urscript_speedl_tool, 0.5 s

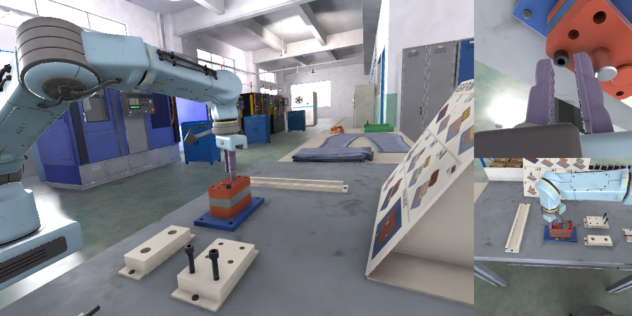R -31 137 625, 0 100 0, 40 0 -92, 17. Camera 237, -1 18 98, 100 8 0

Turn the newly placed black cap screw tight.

speedl(in_tool([-0.013, 0.004, -0.001, 0.00, -0.01, -1.85]), a=5)
rq_move(196)
